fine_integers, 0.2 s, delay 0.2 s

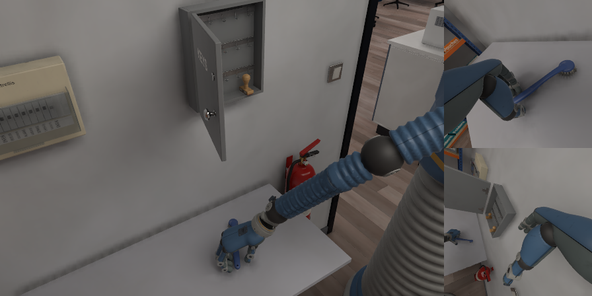R 577 -170 1747, 0 0 -100, 100 0 0, 154, tips 26 -17 196, 37 167 199, 7 168 200, -22 168 194. L 808 334 766, 0 0 -100, -96 -27 0, 45, tips 26 -38 198, 37 -108 199, 7 -110 200, -22 -111 194. Camera 596 1197 1931, 23 -79 -57, -97 -25 -4
57664,-16961,174702,-22218,-22194,28,15360,2631,-1733,19636,3711,16702,19851,696,16783,19960,-2207,16841,19372,80811,33414,76552,25011,-18956,-45,4541,2566,-3770,19777,3710,-10834,19914,729,-10968,19972,-2183,-11070,19363

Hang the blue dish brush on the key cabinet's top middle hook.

57860,-16860,174673,-22224,-22206,19,15360,2630,-1731,19637,3712,16702,19851,695,16783,19960,-2208,16840,19372,81596,33508,77215,25325,-18660,77,3704,2710,-4608,19602,3735,-10635,19854,728,-10775,19879,-2187,-11078,19368
